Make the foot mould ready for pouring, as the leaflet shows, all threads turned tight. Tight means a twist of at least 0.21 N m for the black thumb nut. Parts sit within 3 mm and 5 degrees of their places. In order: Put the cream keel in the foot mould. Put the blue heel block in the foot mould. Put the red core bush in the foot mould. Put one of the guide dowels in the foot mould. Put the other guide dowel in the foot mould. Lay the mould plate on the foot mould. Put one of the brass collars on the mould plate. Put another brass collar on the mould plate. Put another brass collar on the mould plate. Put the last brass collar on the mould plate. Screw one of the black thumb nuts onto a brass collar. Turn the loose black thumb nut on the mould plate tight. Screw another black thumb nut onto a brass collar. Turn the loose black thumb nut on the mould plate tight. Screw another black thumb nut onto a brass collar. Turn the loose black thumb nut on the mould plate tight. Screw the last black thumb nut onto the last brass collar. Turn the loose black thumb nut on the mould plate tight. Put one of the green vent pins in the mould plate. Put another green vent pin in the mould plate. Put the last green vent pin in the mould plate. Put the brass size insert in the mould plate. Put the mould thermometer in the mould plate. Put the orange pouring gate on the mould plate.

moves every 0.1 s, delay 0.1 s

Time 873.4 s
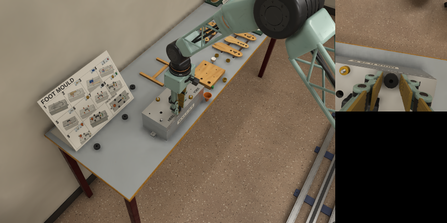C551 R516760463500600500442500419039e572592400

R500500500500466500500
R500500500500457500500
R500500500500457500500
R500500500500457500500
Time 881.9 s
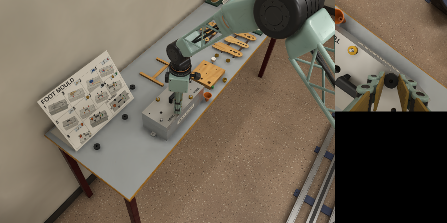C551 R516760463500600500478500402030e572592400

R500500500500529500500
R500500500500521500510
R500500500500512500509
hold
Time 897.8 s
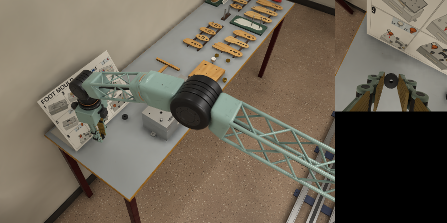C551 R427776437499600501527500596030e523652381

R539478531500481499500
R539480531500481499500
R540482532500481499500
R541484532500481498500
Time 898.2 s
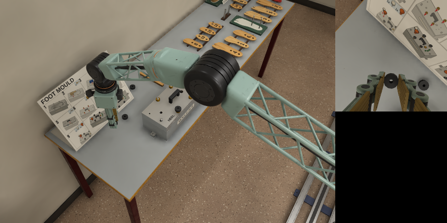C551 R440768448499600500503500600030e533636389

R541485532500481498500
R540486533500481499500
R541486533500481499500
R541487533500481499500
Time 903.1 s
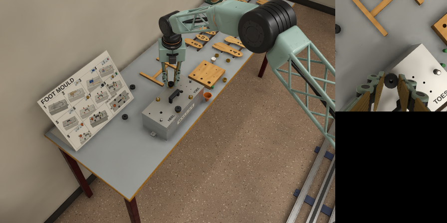C551 R508759503500600500600500498030e571620420

R500502500500544500500
R500502500500544500500
R500502500500544499500
R500502500500544500500
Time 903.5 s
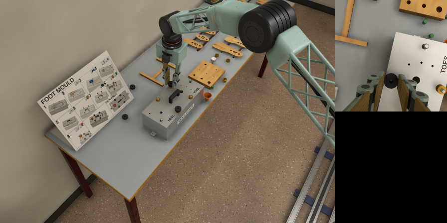C551 R508759503500600500580500440030e571620420

R500502500500544500500
R500502500500544500500
R500502500500543500500
R500502500500543500500
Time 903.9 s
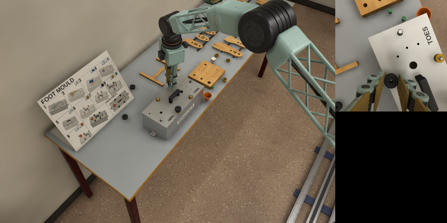C551 R508759503500600500530500405030e571620420

R500502500500544500500
R500502500500543500500
R500502500500540500500
R500502500500533500500
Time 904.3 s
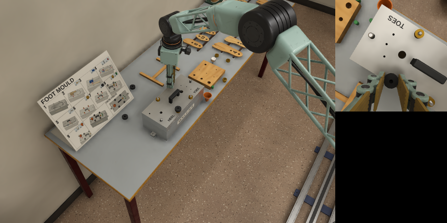C551 R508759503500600500470500405030e571620420

R500502500500525500500
R500502500500516500510
R500502500500508500509
hold
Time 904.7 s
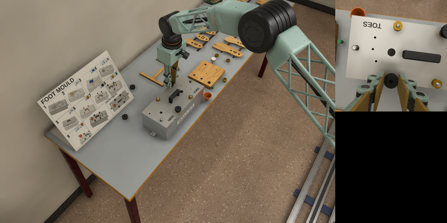C551 R508759503500600500437500422030e571620420

hold
hold
hold
hold
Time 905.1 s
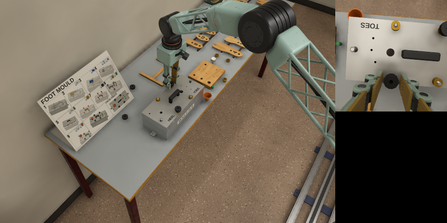C551 R508760503500600500435500424039e571620420

R500500500500492500500
R500500500500483500500
R500500500500471500500
R500500500500462500500
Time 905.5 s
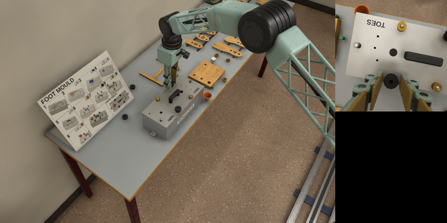C551 R508760503500600500448500414039e571620420

R500500500500457500500
R500500500500456500500
R500500500500456500500
R500500500500456500500
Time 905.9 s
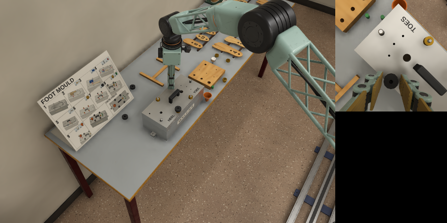C551 R508760503500600500507500400039e571620420

R500500500500457500500
R500500500500457500500
R500500500500456500500
R500500500500456500500
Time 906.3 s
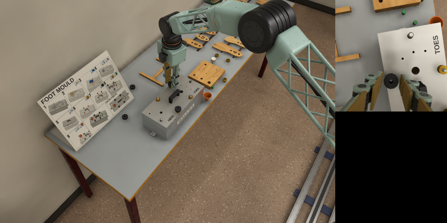C551 R508760503500600500557500418039e571620420

R500500500500456500500
R500500500500457500500
R500500500500457500500
R500500500500457500500
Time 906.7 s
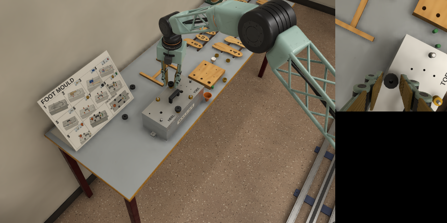C551 R508760503500600500597500475039e571620420

R500500500500456500500
R500500500500456500500
R500500500500456500500
R500500500500456500500
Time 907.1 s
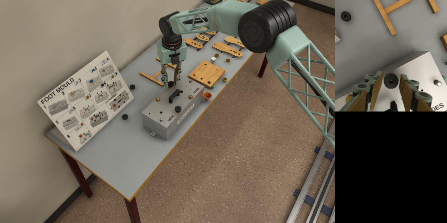C551 R508760503500600500593500537039e571620420

R500500500500457500500
R500500500500457500500
R500500500500457500500
R500500500500456500500
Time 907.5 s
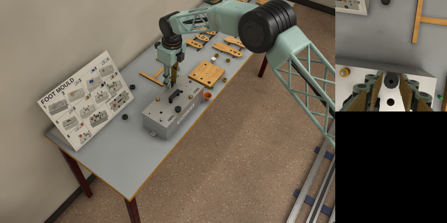C551 R508760503500600500554500584039e571620420

R500500500500456500500
R500500500500456500500
R500500500500457500500
R500500500500457500500
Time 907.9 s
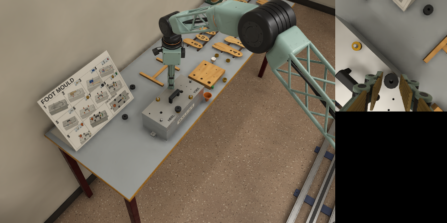C551 R508760503500600500502500600039e571620420

R500500500500457500500
R500500500500456500500
R500500500500456500500
R500500500500456500500
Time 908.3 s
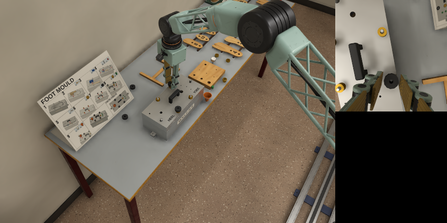C551 R508760503500600500437501578039e571620420

R500500500500457500500
R500500500500457500500
R500500500500456500500
R500500500500456500500
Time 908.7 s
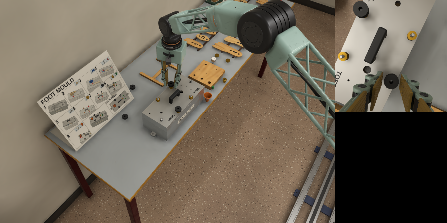C551 R508760503500600500404501526039e571620420

R500500500500459500500
R500500500500462501500
R500500500500472501500
R500500500500487500500
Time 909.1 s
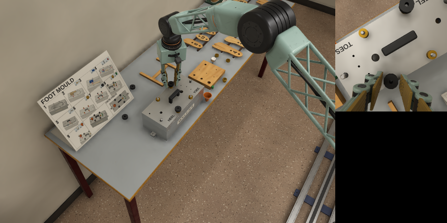C551 R508760503500600500405500470039e571620420

R500500500500497500500
hold
hold
R500500500500500500481
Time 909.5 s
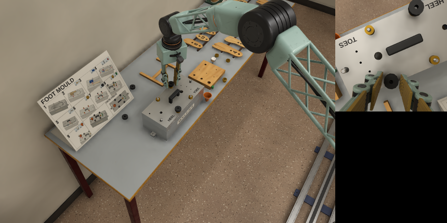C551 R508760503500600500407500464039e571620420

hold
hold
hold
hold
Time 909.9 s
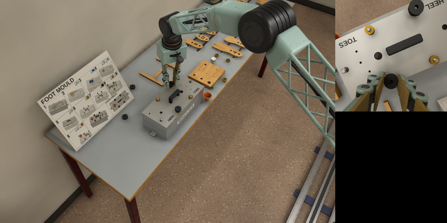C551 R508760503500600500407500464030e571620420

hold
R500500500500509500500
R500500500500525500500
R500500500500537500500
R500500500500542500500
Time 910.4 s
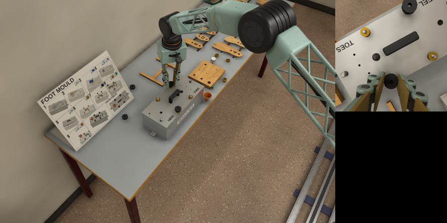C551 R508760503500600500402500478030e571620420

R500500500500542500500
R500500500500542500500
R500500500500543500500
R500500500500543500500
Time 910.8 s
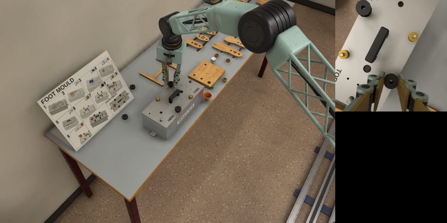C551 R508760503500600500407500537030e571620420

R500500500500542500500
R500500500500542500500
R500500500500543500500
R501500500500542500500
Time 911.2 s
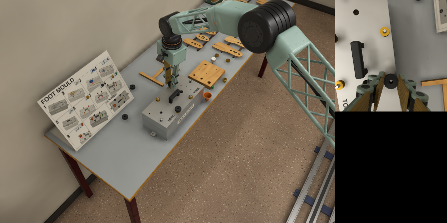C551 R508760503500600500445500584030e571620420

R501500500500542500500
R501500500500542500500
R500500500500543500500
R500500500500543500500
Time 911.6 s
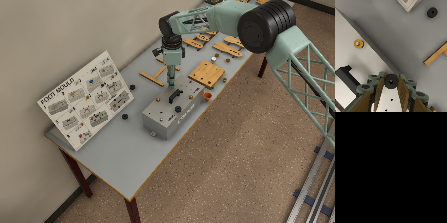C551 R508760503500600500503500600030e571620420

R500500500500542500500
R501500500500542500500
R501500500500543500500
R501500500500543500500
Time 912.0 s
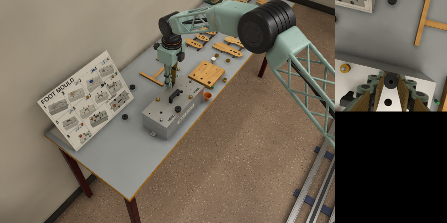C551 R508760503500600500559500581030e571620420

R500500500500542500500
R500500500500542500500
R500500500500542500500
R500500500500543500500
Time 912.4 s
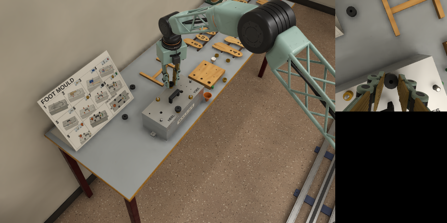C551 R508760503500600500592500539030e571620420

R500500500500543500500
R500500500500542500500
R500500500500542500500
R500500500500542500500
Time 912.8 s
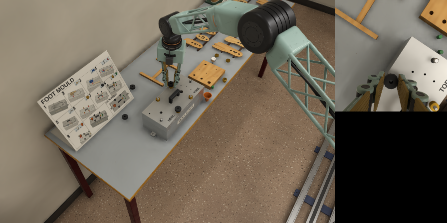C551 R508760503500600500596500472030e571620420

R500500500500543500500
R500500500500543500500
R500500500500543500500
R500500500500542500500
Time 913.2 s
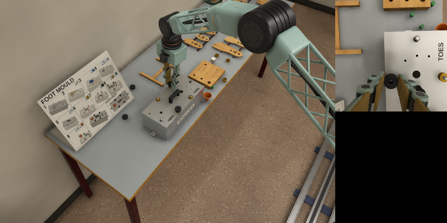C551 R508760503500600500563500422030e571620420

R500500500500542500500
R500500500500542500500
R500500500500542500500
R500500500500542500500
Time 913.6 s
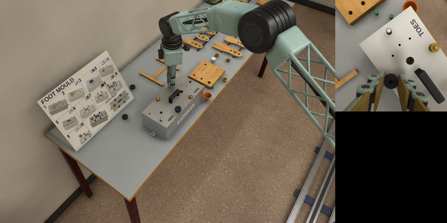C551 R508760503500600500508500400030e571620420

R500500500500541500500
R500500500500537500500
R500500500500529500500
R500500500500521500510
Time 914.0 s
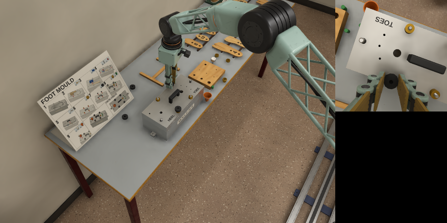C551 R508760503500600500452500412030e571620420

R500500500500512500509
hold
hold
hold
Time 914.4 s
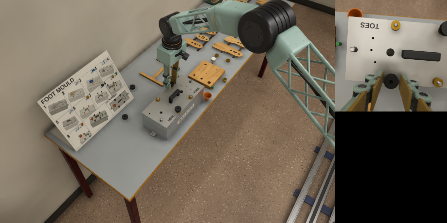C551 R508760503500600500435500424039e571620420

hold
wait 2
R500500500500483500500
R500500500500466500500
R500500500500457500500
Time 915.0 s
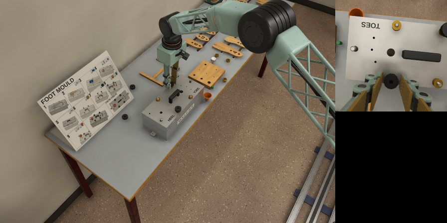C551 R508760503500600500437500423039e571620420

R500500500500457500500
R500500500500457500500
R500500500500457500500
R500500500500457500500
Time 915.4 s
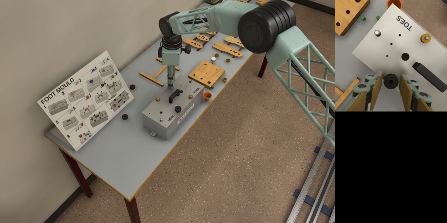C551 R508760503500600500499500400039e571620420

R500500500500458500500
R500500500500458500500
R500500500500457500500
R500500500500457500500
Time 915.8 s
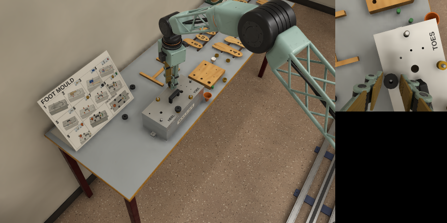C551 R508760503500600500556500417039e571620420

R500500500500457500500
R500500500500458500500
R500500500500458500500
R500500500500457500500
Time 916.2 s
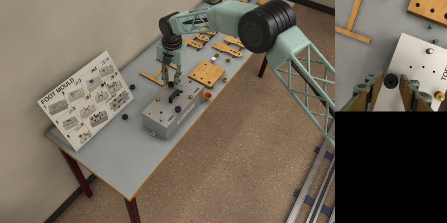C551 R508760503500600500594500465039e571620420

R500500500500457500500
R500500500500457500500
R500500500500458500500
R500500500500458500500
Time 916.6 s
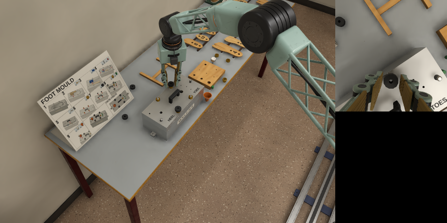C551 R508760503500600500597500526039e571620420

R500500500500457500500
R500500500500457500500
R500500500500457500500
R500500500500458500500
